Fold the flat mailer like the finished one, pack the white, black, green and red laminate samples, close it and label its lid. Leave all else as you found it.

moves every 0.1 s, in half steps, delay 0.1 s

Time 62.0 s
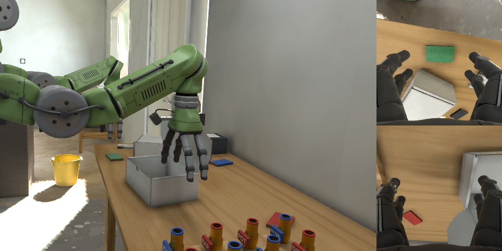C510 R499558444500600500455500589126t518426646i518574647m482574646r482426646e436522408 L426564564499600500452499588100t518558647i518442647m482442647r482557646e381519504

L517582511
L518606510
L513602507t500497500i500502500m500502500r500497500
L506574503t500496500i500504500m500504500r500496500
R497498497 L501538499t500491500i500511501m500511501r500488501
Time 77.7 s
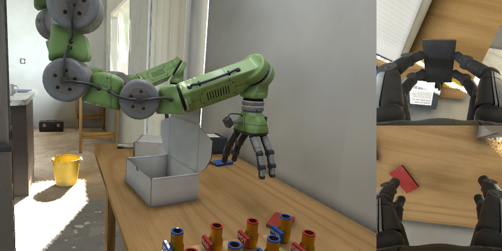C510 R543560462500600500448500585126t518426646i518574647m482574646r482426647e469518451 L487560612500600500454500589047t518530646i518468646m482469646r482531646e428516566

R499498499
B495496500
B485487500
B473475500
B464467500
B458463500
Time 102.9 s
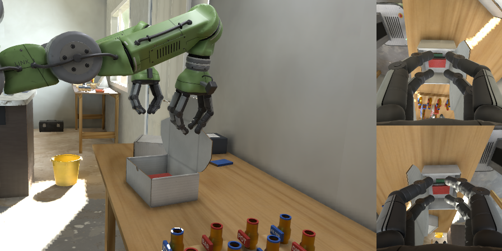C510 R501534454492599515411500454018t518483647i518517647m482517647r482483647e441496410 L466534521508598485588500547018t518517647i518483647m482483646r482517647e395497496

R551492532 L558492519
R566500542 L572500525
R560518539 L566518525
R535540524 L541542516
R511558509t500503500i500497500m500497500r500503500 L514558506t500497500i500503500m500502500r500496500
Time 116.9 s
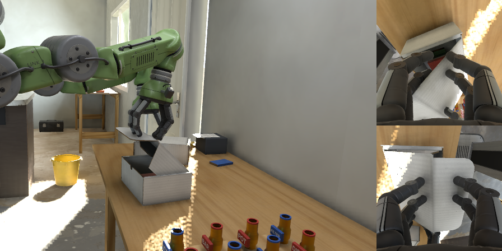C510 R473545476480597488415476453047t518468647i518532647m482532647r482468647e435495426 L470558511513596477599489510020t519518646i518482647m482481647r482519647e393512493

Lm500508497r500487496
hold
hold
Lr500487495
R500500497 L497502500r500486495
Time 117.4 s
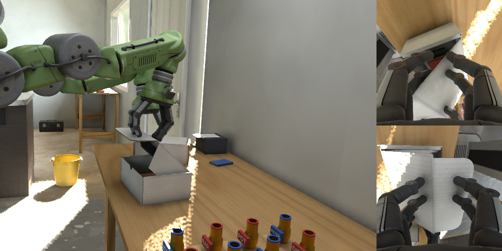C510 R473545476479597488415476453047t518468647i518532647m482532647r482468647e435495425 L469558511513596477599489510020t519518646i518482647m482482646r482519647e393512493

Lm500507498
R500500497i500500499
hold
Lr500486495
Lm500507499
R487502507503502494500 L489504508501498501500r500485495
R467506524507504485500e466530491 L473506524500492503500
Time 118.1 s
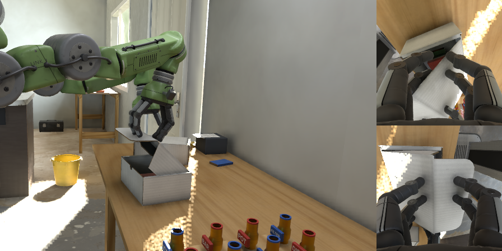C510 R472545476480597489414477454047t518468647i518532646m482532647r482468647e435496425 L469558511513596477599489510020t519518646i518482647m482482647r482518646e392512493

R459506529510506479500 L460508539499486504500r500486495
R467502524509504483500 L454510545499484507500
R481502515509502486500 L464524529498480510500
R487506513509500483500 L480548500497472511500r500490497
R491506508512500477500e486520494 L490564482497466511500m500508497e487530487
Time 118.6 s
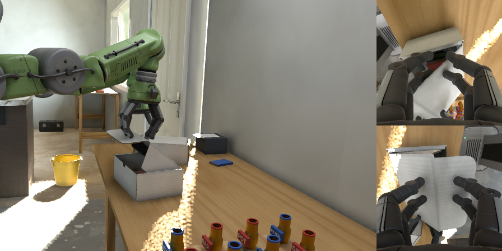C510 R466546482494600497411493455047t518468647i518532646m482532647r482468647e428503423 L462560519513596476597492524020t519518646i518482647m482480647r482514644e389513494

R493508501513500473500 L492574477496462513500r500492500
R494508497517500469500 L493560484497468514500m500514496r500494502
R494510494517498469500 L493540490497482511500m500520494r500498505
R497510497516500468500 Li500502499m500518494r500506506
R500512500516500468500 Lt500495499i500510497m500521493r500503505
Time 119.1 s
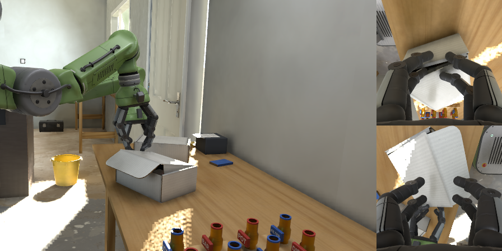C510 R465549482522597511414525456047t518468647i518532646m482532647r482468647e416517413 L461568516515596478589496544019t518517645i518483647m482470650r482509639e386519492

R501512501516500468500 L494530494t500490497i500517493m500528490r500497502
R501512501516500468500 Lt500486495i500520491m500534487r500491500
R504516501516500468500 Li500513494m500533487r500492501
R510524504514500472500 Lt500509504i500486506m500513497r500511510
R515526507 Li500485506m500515496r500513511
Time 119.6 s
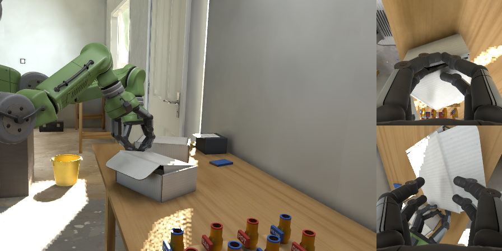C510 R466552483548584524425554462047t518468647i518532646m482532647r482468647e409528402 L461569516515596477590497544000t518510643i518495642m482471649r482509638e386519492

R521522510496500510500 Lm500517495r500514512
R525518512487500527500 Lm500518494r500515512
R525518514484500532500 Lt500504501i500498500m500520494r500517513
R518518510486500528500 Lt500504501m500522493r500520514
R504520501490500521500 Lt500505501m500524492
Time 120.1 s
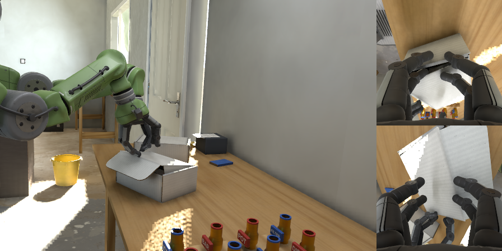C510 R471558486533593516417536458047t518468647i518532646m482532647r482468647e416524412 L461568516516596477589496545018t519516646i518482647m482471649r482509639e386519492

R490524493 Lm500526491
R480528488501500496500 Lt500505501m500528489r500522513
R473534484504500490500t500495500i500505501m500510501r500495500 Lm500530488
R465540481m500517503 Lm500531487r500522512
R466546483500500497500m500525505 Lm500532486r500522512
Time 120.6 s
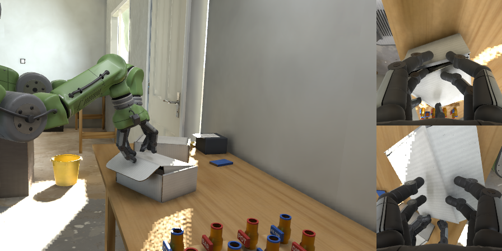C510 R466562483533593518417537458054t518465647i518535647m482515641r482465647e412527407 L461568515517596478589495545020t519518646i518482647m482473649r482511640e385519492

R475556486i500502500m500533507 Lt499503501m500533485r500522512
R489558491m500535506 Lm500534483r500522512
R497546497m500518500 Lm500534483
R499548496i500497499m500507499r500503500 Lt499501500m500534482
R501546499t500508499i500490498m500487499r500511499 Lt499500500m500534482
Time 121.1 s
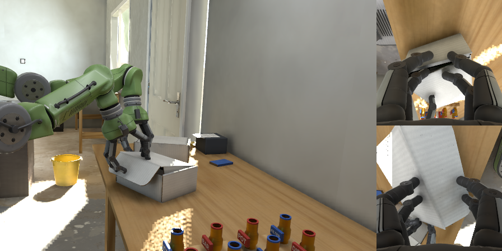C510 R462568481537591519419542459062t519459646i518536647m482552647r482459646e409531402 L460568515517596478589495545023t519521647i518482647m482475649r482513641e385520492

R504544499494498508500m500483499 Lt499499500m500534482
Rm500484499 Lt499498500m500534482
Lm500535482
Lt499498500r500519512
Lm500536481
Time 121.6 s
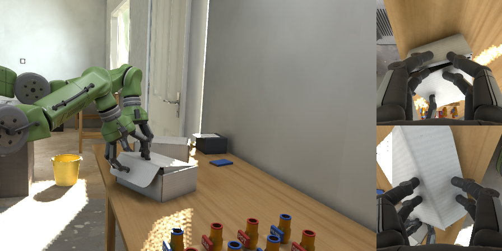C510 R462568481538590520420543459051t519460645i518527645m482538646r482460645e409531401 L460568515517596477589495545020t518519647i518482647m482475649r482513641e385520492

R501536499 L506512500t500499500r500518512
R501530499 L504488499m500537481r500518511
R500528497 L497476500498488513500r500518511
R501522499t500508500i500499500m500497500r500511500 L483478497497470511500m500530482r500513506
Rt500505500m500493499r500509500 L466488494499458507500m500487507r500493497
Rt500502500r500506500 L458492494499454504500m500475514r500489495
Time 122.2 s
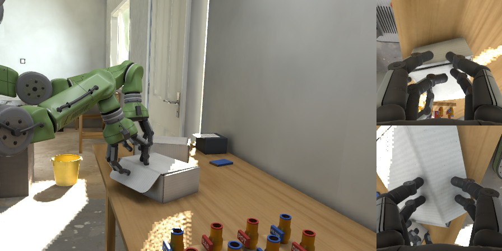C510 R463571481535592518418539458042t519468645i518527645m482537646r482467645e409531402 L458565515516596479582499557020t518518647i518482647m482511631r482530652e381520490

Rt500500501i500503501m500495500r500503501 L468502495499462501500m500474513r500490495
Rt500498501i500505501m500499501r500502501 L484524496499480501500m500485506
Ri500506501m500502501r500502501 L500536497
R499510499t500498500m500503501r500501501 L504536499m500497501
Ri500504501m500504501 L503526497
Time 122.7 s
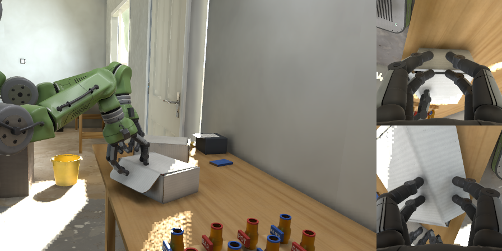C510 R462571481534592518418539458048t519467646i518531646m482532646r482465646e409531402 L453569514519597482568500573020t518518647i518482647m482483646r482518646e376524487

Rt500498500r500500501 L499514499
Ri500502500m500503500 L499514499r500500501
hold
Rt500499500i500501500 Lm500498502
Rr500501500
